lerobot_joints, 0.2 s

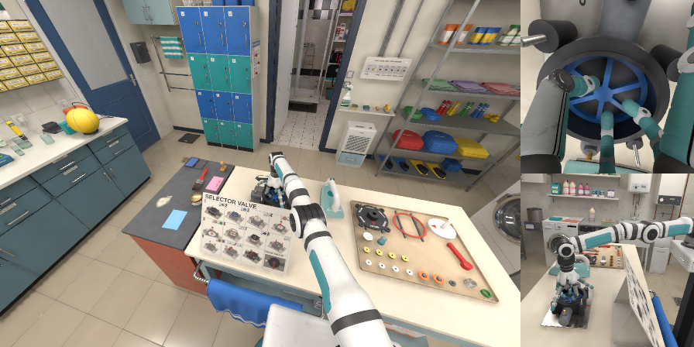R joints -25 85 18 0 79 65, 741 315 62, -4 -2 -100, 76 -65 -2, 42, tips 0 -29 147, 112 -37 129, 17 23 147, -17 24 147, -113 -37 129. Torso joints 767. Base. Head 15 41. Camera 25 211 860, 72 19 -66, 26 -97 0
{"j1.pos": -24.7, "j2.pos": 84.6, "j3.pos": 18.4, "j4.pos": 0.2, "j5.pos": 79.4, "j6.pos": 65.0, "grip.pos": 26, "thumb_x.pos": 0.0, "thumb_y.pos": -28.8, "thumb_z.pos": 146.7, "index_x.pos": 112.3, "index_y.pos": -36.9, "index_z.pos": 129.1, "middle_x.pos": 17.0, "middle_y.pos": 22.9, "middle_z.pos": 146.6, "ring_x.pos": -17.2, "ring_y.pos": 23.5, "ring_z.pos": 146.7, "little_x.pos": -112.6, "little_y.pos": -36.9, "little_z.pos": 129.3, "t1.pos": 766.5, "forward.pos": 0.0, "left.pos": 0.0, "turn_left.pos": 0.0, "pan.pos": 15.1, "tilt.pos": 41.4}

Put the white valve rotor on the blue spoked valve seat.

{"j1.pos": -24.7, "j2.pos": 81.0, "j3.pos": 22.1, "j4.pos": 0.2, "j5.pos": 79.3, "j6.pos": 65.0, "grip.pos": 26, "thumb_x.pos": 0.0, "thumb_y.pos": -28.8, "thumb_z.pos": 146.7, "index_x.pos": 112.4, "index_y.pos": -37.0, "index_z.pos": 129.0, "middle_x.pos": 17.0, "middle_y.pos": 23.9, "middle_z.pos": 146.7, "ring_x.pos": -17.4, "ring_y.pos": 23.6, "ring_z.pos": 146.7, "little_x.pos": -112.8, "little_y.pos": -36.9, "little_z.pos": 129.5, "t1.pos": 766.6, "forward.pos": 0.0, "left.pos": 0.0, "turn_left.pos": 0.0, "pan.pos": 15.1, "tilt.pos": 41.4}
